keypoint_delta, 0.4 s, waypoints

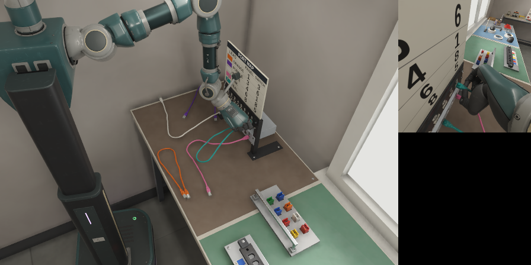R 185 933 915, 40 88 26, 53 1 -85, 0, tips 16 36 105, 19 54 107, 7 45 63, -10 42 56, -22 42 51. Base. Camera 1908, 0 73 68, 100 0 0

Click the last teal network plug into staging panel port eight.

R500500500497500504503500496t505520488i504481486m500499500r500500500l501499501 B500500500
